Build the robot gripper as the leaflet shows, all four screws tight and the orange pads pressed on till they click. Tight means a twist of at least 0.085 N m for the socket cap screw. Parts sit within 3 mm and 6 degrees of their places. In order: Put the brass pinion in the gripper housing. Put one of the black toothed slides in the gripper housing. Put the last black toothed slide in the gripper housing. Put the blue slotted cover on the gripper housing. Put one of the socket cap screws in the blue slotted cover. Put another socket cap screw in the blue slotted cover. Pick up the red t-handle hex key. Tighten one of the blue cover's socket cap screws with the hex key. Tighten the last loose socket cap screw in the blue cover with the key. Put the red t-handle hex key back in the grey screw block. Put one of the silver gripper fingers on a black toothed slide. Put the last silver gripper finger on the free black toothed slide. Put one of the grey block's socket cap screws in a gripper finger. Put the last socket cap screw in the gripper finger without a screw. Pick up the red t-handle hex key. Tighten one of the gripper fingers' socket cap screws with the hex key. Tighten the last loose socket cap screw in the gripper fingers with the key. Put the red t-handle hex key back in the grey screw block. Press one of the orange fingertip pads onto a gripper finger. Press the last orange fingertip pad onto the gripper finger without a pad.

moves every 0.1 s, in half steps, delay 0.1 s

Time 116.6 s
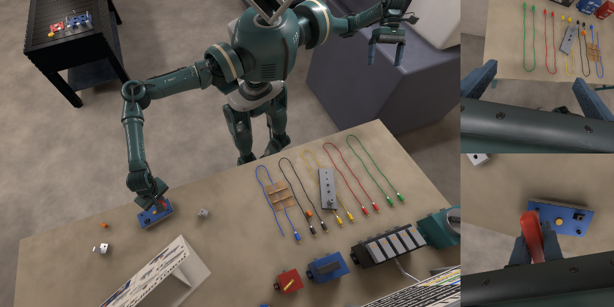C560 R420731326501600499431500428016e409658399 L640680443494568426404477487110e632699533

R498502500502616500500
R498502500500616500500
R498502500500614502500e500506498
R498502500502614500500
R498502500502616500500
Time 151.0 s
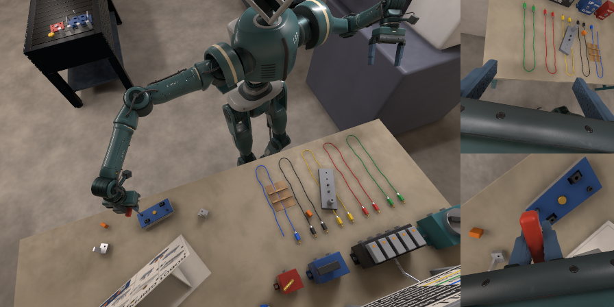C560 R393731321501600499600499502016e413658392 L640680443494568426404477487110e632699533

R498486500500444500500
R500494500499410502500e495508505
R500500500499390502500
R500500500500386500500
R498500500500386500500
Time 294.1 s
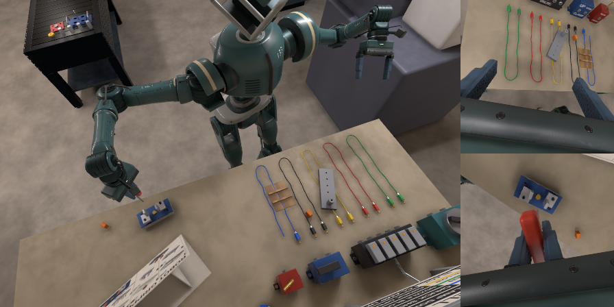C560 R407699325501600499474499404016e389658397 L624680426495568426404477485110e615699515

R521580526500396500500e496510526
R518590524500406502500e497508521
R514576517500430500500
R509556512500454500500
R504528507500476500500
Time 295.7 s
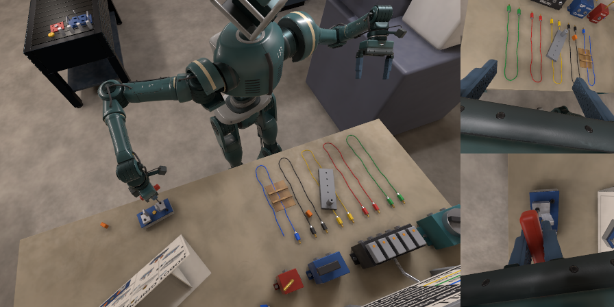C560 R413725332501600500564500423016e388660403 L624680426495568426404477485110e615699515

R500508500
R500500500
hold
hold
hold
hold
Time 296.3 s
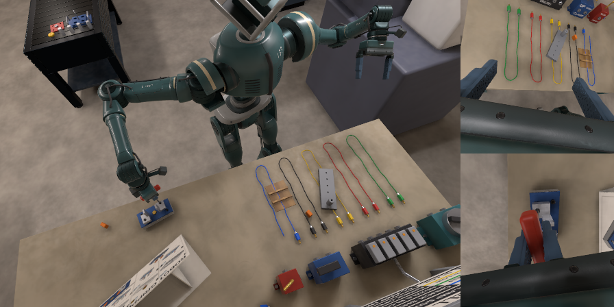C560 R413726332500600500564500423016e388660403 L624680426495568426404477485110e615699515

hold
R501500498500544500500
R501500498500588498500e500498500
R500500498500608498500
R500500498500610498500e500504500
R500500498500610500500
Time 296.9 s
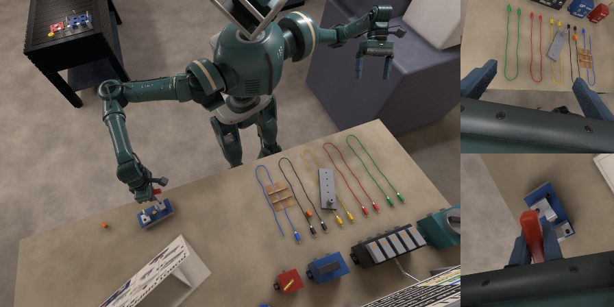C560 R413726332501600500519500402016e388659402 L624680426495568426404477485110e615699515

R501500498500610500500e501502496
R500500498500610500500
R500500498500612500500e500500500
R500500500500612498500
R500500500500610498500e500506500
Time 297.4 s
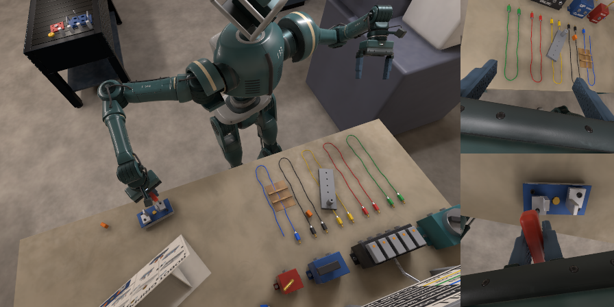C560 R413726331501600500422500438016e388659402 L624680426495568426404477485110e615699515

R500500500500610498500
R498500499500612500500
R498500499500612500500e500498500
R498500499500612500500
R500500500500610498500e500506500
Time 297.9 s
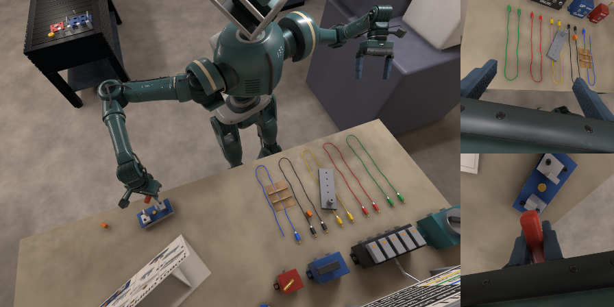C560 R413726331500600499405501532016e388659402 L624680426495568426404477485110e615699515

R500500500500610498500
R500500500500610498500
R500500500501610498500e500500500
R500500500501612498500
R500500500500612500500e499502504
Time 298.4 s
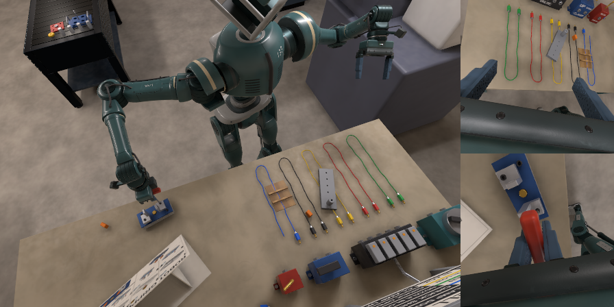C560 R412726331501600500475500597016e388659402 L624680426495568426404477485110e615699515

R500500502500612500500
R500500502500610500500e499502504
R500500500500610498500
R500500500500604498500
R500500500500568498500e500504500
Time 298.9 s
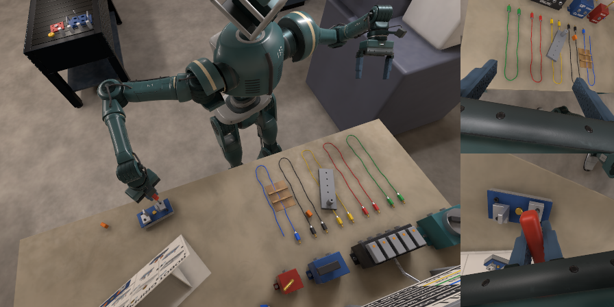C560 R412726332501600500568500573016e388659403 L624680426495568426404477485110e615699515

R500500500500526500500
hold
hold
R500494500500492500500
R500490500500478500500
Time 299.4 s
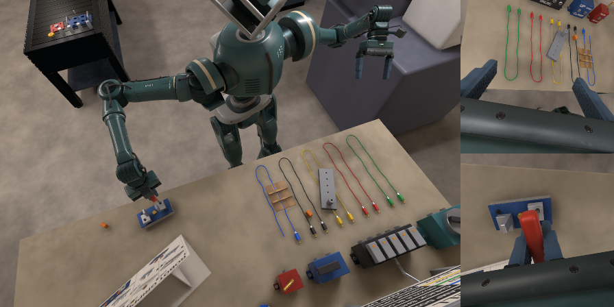C560 R412726332501600500581500559016e388659403 L624680426495568426404477485110e615699515

R500490500498444500500
R500496500498410500500e501500498
R500500498500390500500
R500500498500388502500e500506498
R500498498499386502500
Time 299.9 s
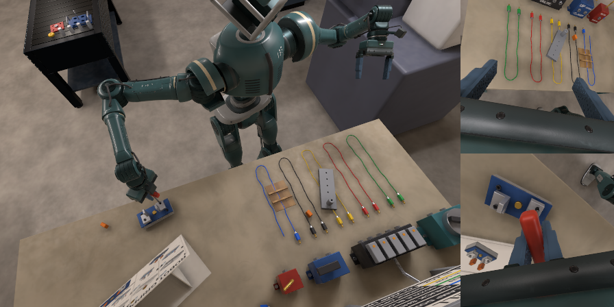C560 R412724332501600500526500596016e388659403 L624680426495568426404477485110e615699515

R502500500498386500500
R500500500500386500500e500500500
R500500500500386500500
R501500498498386500500e501506496
R502500500498386500500
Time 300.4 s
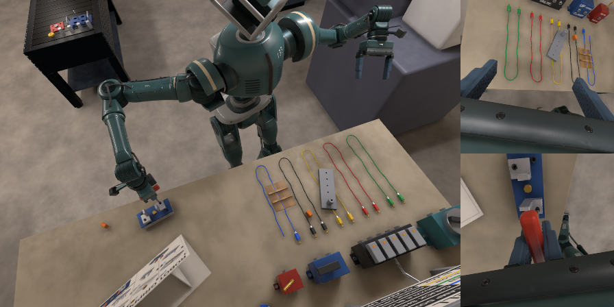C560 R412724331501600500431501573016e388659403 L624680426495568426404477485110e615699515

R502500500499386502500e500502500
R500500500500386502500
R502498500500386500500e499504502
R502498501500386500500
R500500502498386500500e500502502
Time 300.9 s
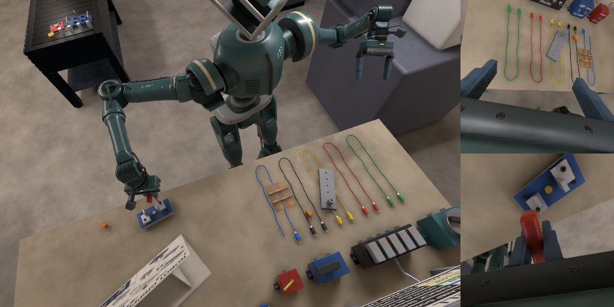C560 R413724331501600500402501479016e388659402 L624680426495568426404477485110e615699515

R500502502500388500500
R500500500500386500500e499508502
R500498500500386500500
R500500502498386500500
R500502502499386502500e500498502
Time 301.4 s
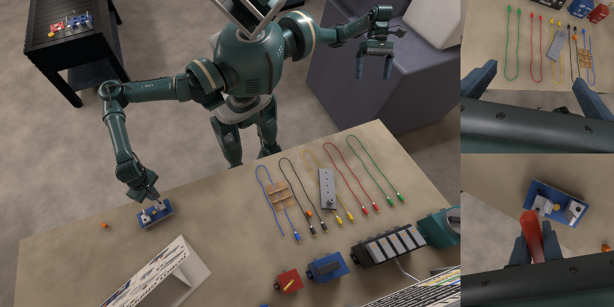C560 R413724331501600500458500409016e388660402 L624680426495568426404477485110e615699515

R500500502499386502500
R499498502500386500500e499506504
R498498500500386500500
R498500500500386500500e500502500
R500500500500386502500
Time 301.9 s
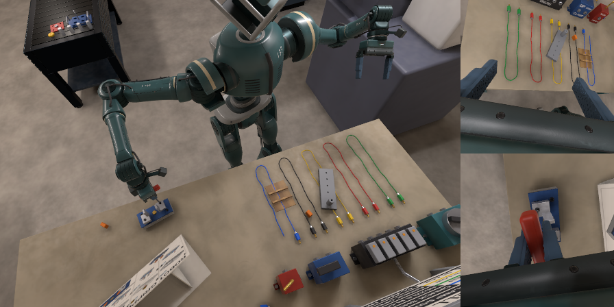C560 R413724332501600499564499423016e388660403 L624680426495568426404477485110e615699515

R500500500500394502500e499504502
R500504500500432500500
R500508500500472500500
R500508500
R500506500500508500500
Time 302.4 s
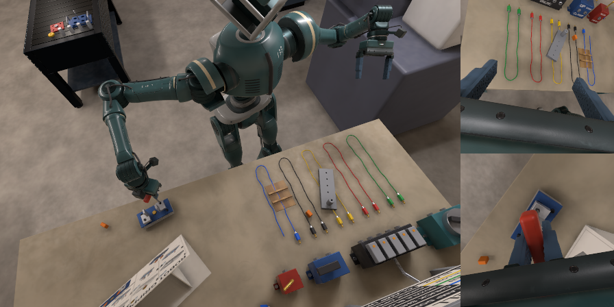C560 R413725332501600500597499474016e388660403 L624680426495568426404477485110e615699515

R500502500500546500500
R500500500500588500500e500500500
R502500500500610500500
R502500500500614498500e500504500
R502500500500616498500
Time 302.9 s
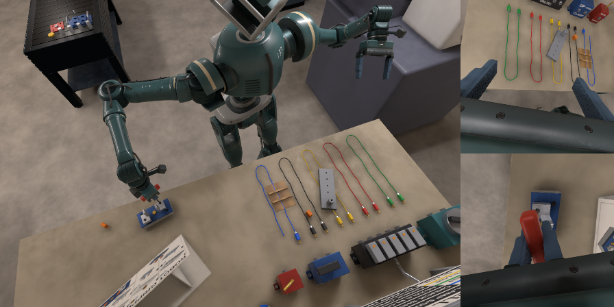C560 R413726332500600500563500422016e388660403 L624680426495568426404477485110e615699515

R500500498500616498500e500504500
R500500498502616500500
R500500498502614500500
R500500498500614500500e500498500
R500500500500616500500
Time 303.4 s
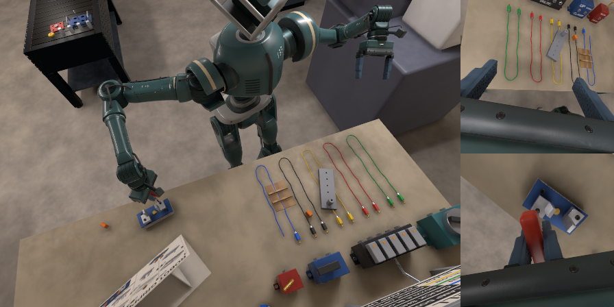C560 R413726332501600500466500406016e388660402 L624680426495568426404477485110e615699515

R500500500500616500500e500504500
R500500498500616500500
R500500498500616500500e499504502
R498500499500616500500
R498502500500616498500
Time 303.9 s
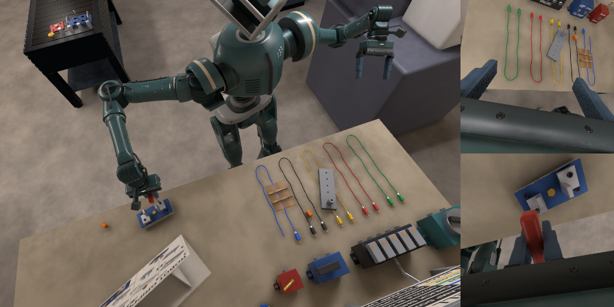C560 R413726331500600499402500482016e388660402 L624680426495568426404477485110e615699515

R498502500500614498500e501500498
R498502500502616500500
R500502500502616500500e501504496
R500502500500616500500
R500502502500614500500e500504500
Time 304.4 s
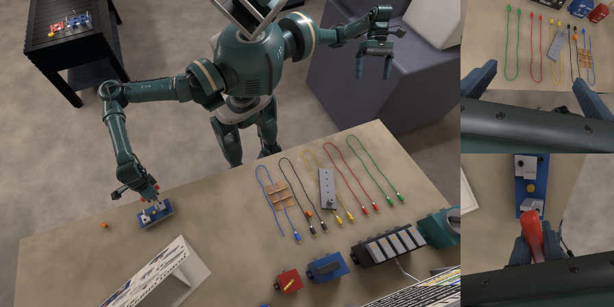C560 R412726331500600500435500576016e388660402 L624680426495568426404477485110e615699515

R498502500500616498500
R498502500500616498500e499502504
R500502500500616498500
R500502500500616500500e500502500
R500502500502614500500
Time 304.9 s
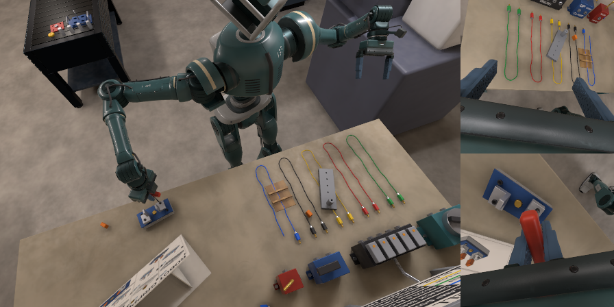C560 R412726332501600499532500595016e388660403 L624680426495568426404477485110e615699515

R500502500500608498500
R500502500500570500500e500498500
R500502500500528500500
hold
hold
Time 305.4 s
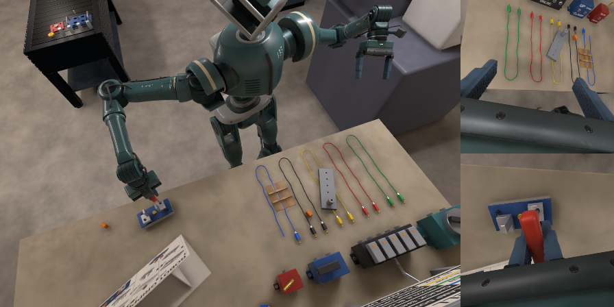C560 R412726332501600500582500558016e388660403 L624680426495568426404477485110e615699515

R500494500500490500500
R498490500500476500500
R498490500500442500500e499504504
R500496500498410500500e499504504
R500500498498390500500
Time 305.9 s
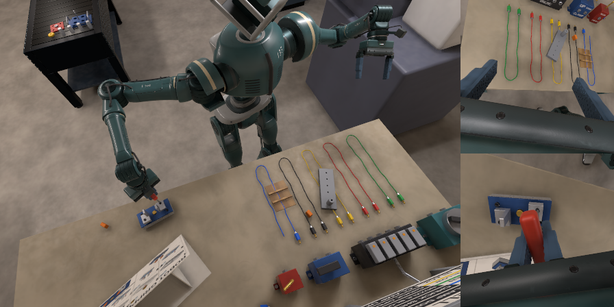C560 R412725332501600500562500578016e388660403 L624680426495568426404477485110e615699515

R500500498500386502500e500502498
R500500498500388502500
R501500498500386500500
R501500498500386500500e500498500
R501498498498386500500
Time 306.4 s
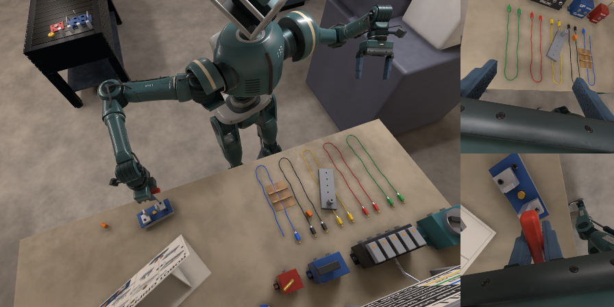C560 R412725332501600500466500594016e388659403 L624680426495568426404477485110e615699515

R502498500498386500500e500508500
R502498500500386500500
R502502500500386500500
R500502500500386500500e500500500
R502500501498386500500
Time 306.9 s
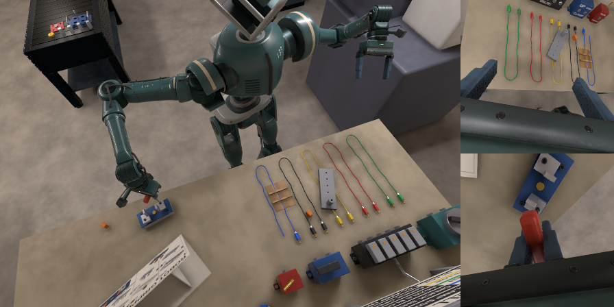C560 R413725331501600500404501530016e388660402 L624680426495568426404477485110e615699515

R500498502498386500500e499508504
R500498502498386500500
R500500500500386500500
R500502502500386502500e501500496
R502500500498386500500
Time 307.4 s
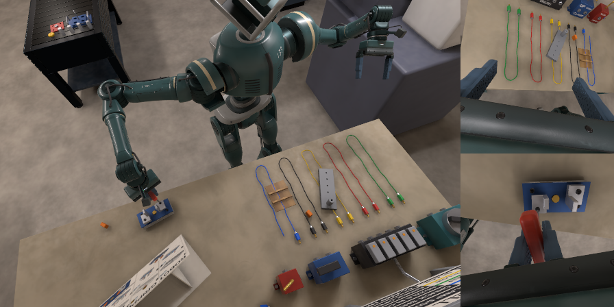C560 R413725332501600500432501427016e388660403 L624680426495568426404477485110e615699515

R500500502498386500500e500502502
R500500502500386500500
R500500502500386502500e499504502
R500498500500386500500
R498500500500386500500e500502500
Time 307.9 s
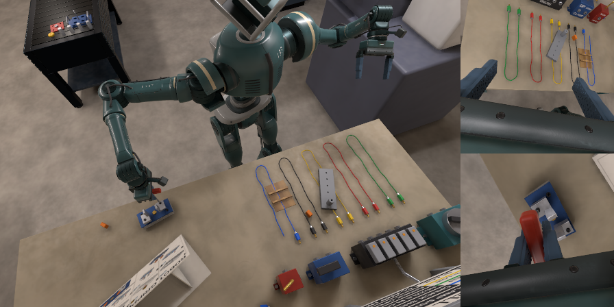C560 R413725332501600500518500402016e388660403 L624680426495568426404477485110e615699515

R499500502500386500500
R499500502498386500500e500504502
R498500500498394500500
R498504500500432502500
R500508500500472502500
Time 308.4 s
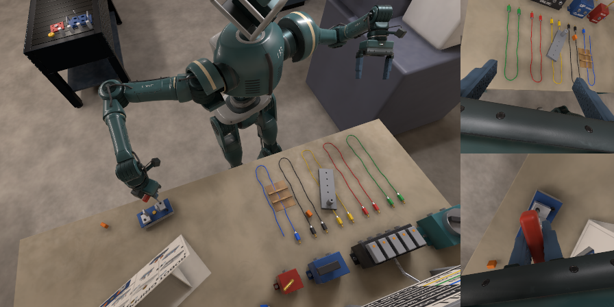C560 R412725332501600500595499469016e388660403 L624680426495568426404477485110e615699515

R500508500
R500508500500508500500
R501508498500548498500e500504500
R501508498500590498500e500504500
R501508498500612498500e500504500
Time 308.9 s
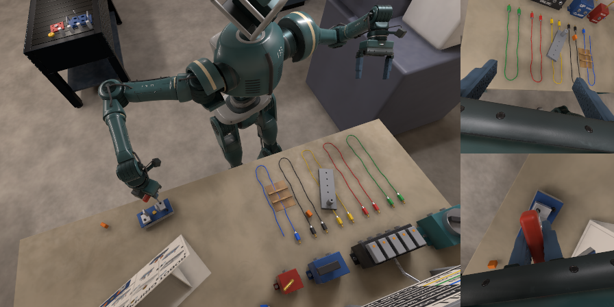C560 R413725332500600500593500462016e388660403 L624680426495567426404477485110e615699515

R501508498500616500500e500506498
R501508498500618500500e499504502
R500508498500618500500
R500508498500618498500
R499508496500618500500e499502502
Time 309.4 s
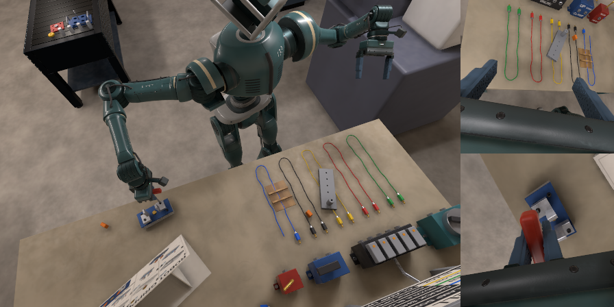C560 R413725332501600500507500400016e388660403 L624680426495567426404477485110e615699515

R498508499500620500500e500506500
R498508499500618500500e500504500
R498508499500618500500
R498508499502618500500e500502498
R496508499502618500500e501502496
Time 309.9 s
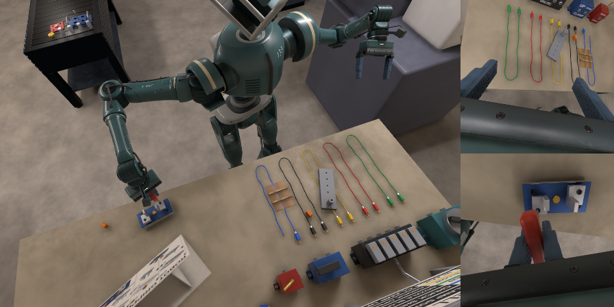C560 R413725332501600499424500435016e388660403 L624680426495567426404477485110e615699515

R496508499502618500500e501500496
R496508501502618500500
R498508500502618500500e500498500
R499508502502618500500e500502500
R499508502502618500500e500502500
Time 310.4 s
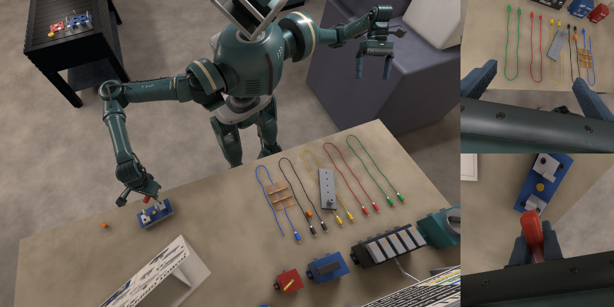C560 R413725331501600499406502533016e388660403 L624680426495567426404477485110e615699515

R499508502502618500500
R499508502504618499500e500500498
R499508502504618499500e500506498
R499508502501618498500e500506500
R501508504501618498500
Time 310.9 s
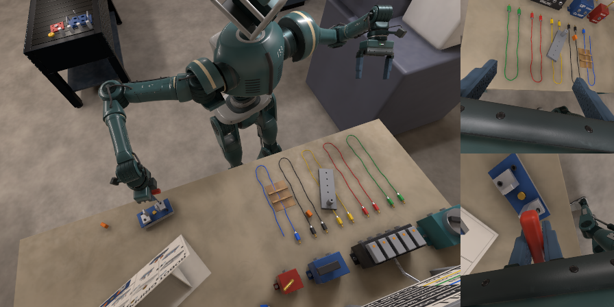C560 R412726332501600500491500600016e388661403 L624680426495568426404477485110e615699515

R500502502502618500500
R500502502502616500500e500500500
R500502500502608500500
R500502500500570500500
R500502500500528500500
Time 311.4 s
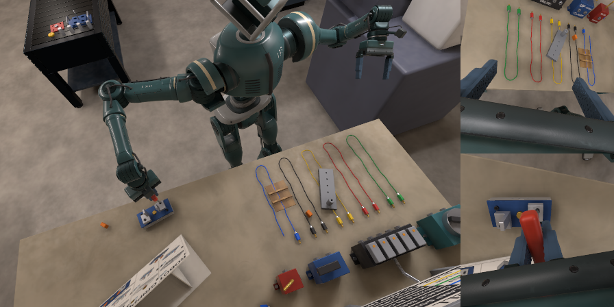C560 R412726332501600500574500567016e388661403 L624680426495568426404477485110e615699515

hold
hold
R500496500500492500500
R500490500500478500500
R500490500500442500500e500504500
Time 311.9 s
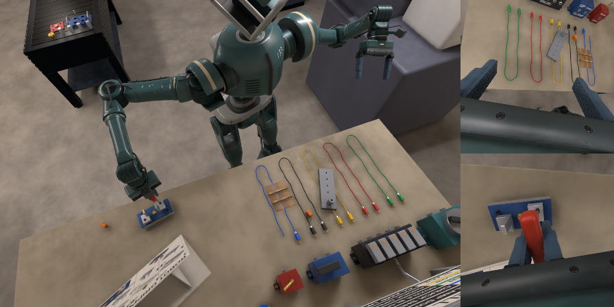C560 R412726332501600500580499560016e388660403 L624680426495568426404477485110e615699515

R500496500500408500500e499508502
R498500499498390500500
R500500498498386500500
R500500498499386502500e500500500
R501500498499386502500
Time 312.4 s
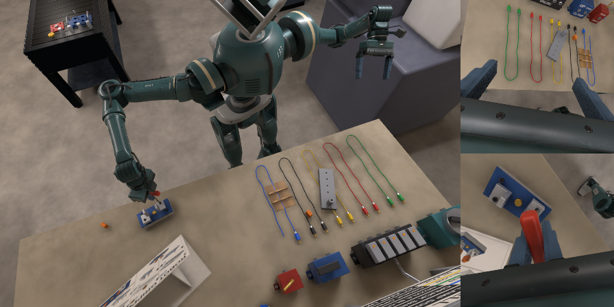C560 R412725332501600500507500600016e388660403 L624680426495568426404477485110e615699515

R501500498500386500500e500508498
R502500500500386500500
R502500500500386500500
R502500500498384500500e500502500
R502498500498386500500
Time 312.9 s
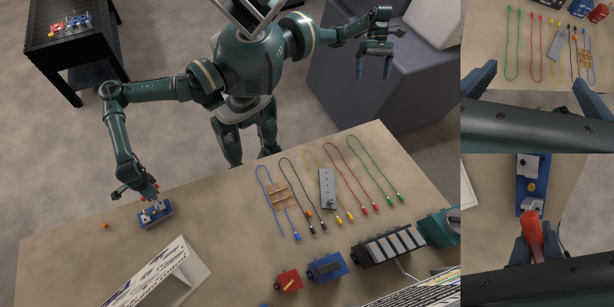C560 R412725332501600500418501557016e388660403 L624680426495568426404477485110e615699515

R500500500498386500500e500504500
R500500500500386502500
R502500500500386502500e500504498
R502500501500386500500
R500500502500386500500
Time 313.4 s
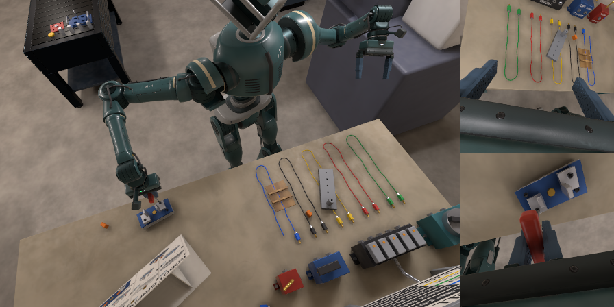C560 R413725331501600500409500460016e388661402 L624680426495568426404477485110e615699515

R499500502498386500500e500500502
R500500502498386500500
R500500502500386500500e499504504
R500498502500386500500
R500500502500386500500e500502500
